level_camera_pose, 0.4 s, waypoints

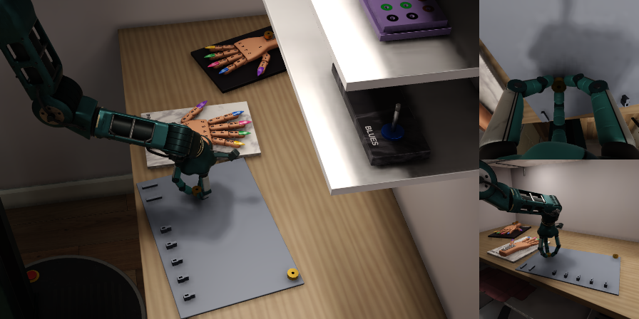R -99 1351 1205, 0 100 0, -48 0 -87, 21, tips 0 -19 152, 16 9 152, -16 9 152. Base. Camera 1389, 0 72 70, 100 0 0
R475838551500600500452500413021t500500500i500500500m500500500 B500500500

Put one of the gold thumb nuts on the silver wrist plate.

R475828553500600500466500406006t500505498i493496496m507495496
